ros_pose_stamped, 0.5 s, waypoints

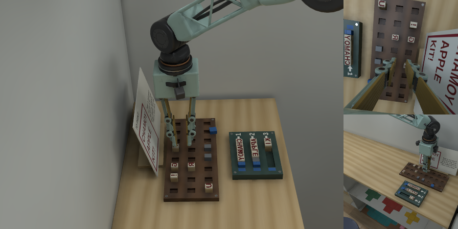R 635 718 955, -1 -2 -100, 0 100 -2, 29. Base. Camera -440 648 1850, 80 7 -60, 4 -100 -6
pose: {position: {x: 0.6347, y: 0.7178, z: 0.9553}, orientation: {x: 0.000, y: -1.000, z: 0.009, w: 0.006}}
gripper: {position: 0.0291}
base: {forward: 0.0000, left: 0.0000, turn_left: 0.000}

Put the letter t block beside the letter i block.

pose: {position: {x: 0.6349, y: 0.7384, z: 0.9482}, orientation: {x: 0.000, y: -1.000, z: 0.000, w: 0.003}}
base: {forward: -0.0002, left: 0.0001, turn_left: 0.000}
